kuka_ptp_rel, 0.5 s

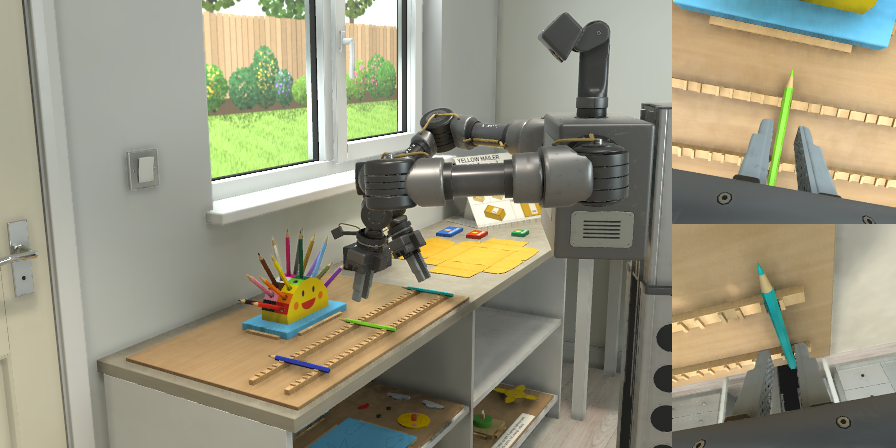R joints 97 35 -125 97 -63 32 -9, 426 -272 66, -46 19 -87, -38 -92 0, 22. L joints 87 6 -95 87 -79 -13 -34, 551 16 98, 20 -8 -98, -42 -91 -1, 22. Torso joints 675. Base. Camera 284 1664 614, 19 -96 -20, -98 -19 -2

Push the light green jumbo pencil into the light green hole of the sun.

R: PTP_REL {A1 0.11, A2 -0.03, A3 0.06, A4 0.12, A5 -0.07, A6 0.02, A7 0.16}
L: PTP_REL {A1 1.22, A2 -4.36, A3 -7.69, A4 -9.97, A5 2.21, A6 13.23, A7 -2.73}
